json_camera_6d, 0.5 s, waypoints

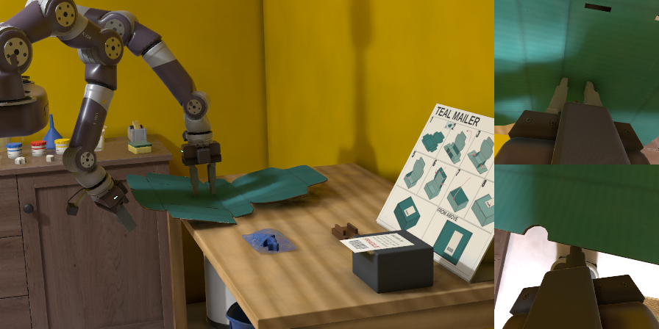R -296 153 2073, 46 74 48, 59 15 -80, 0. L -112 65 2140, 7 97 21, -97 12 -22, 34. Base. Camera 1322, -4 -98 -21
{"right": {"position": [-0.296, 0.153, 2.073], "rotation": [0.665, -0.652, 0.365, 0.586, 0.152, -0.796], "gripper": 0.000}, "left": {"position": [-0.112, 0.065, 2.140], "rotation": [0.239, 0.193, -0.952, -0.969, 0.116, -0.220], "gripper": 0.034}, "base": [0.000, 0.000, 0.000]}

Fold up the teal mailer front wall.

{"right": {"position": [-0.297, 0.152, 2.073], "rotation": [0.665, -0.652, 0.364, 0.585, 0.152, -0.797], "gripper": 0.000}, "left": {"position": [-0.111, 0.089, 2.146], "rotation": [0.240, 0.192, -0.952, -0.968, 0.117, -0.220], "gripper": 0.034}, "base": [0.000, 0.000, 0.000]}
